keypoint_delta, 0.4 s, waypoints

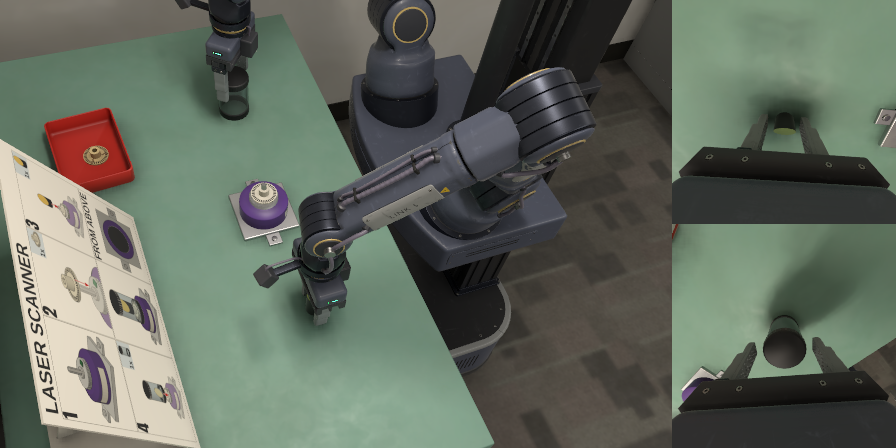R -108 930 961, 0 100 0, 31 0 95, 80. L 55 997 535, 0 100 0, -36 0 93, 46. Base. Camera 1014, 7 82 57, 100 -9 0

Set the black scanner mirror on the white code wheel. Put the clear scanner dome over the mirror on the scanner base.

R501514500529500495467500505 L501500500498500500498500500 B500500500
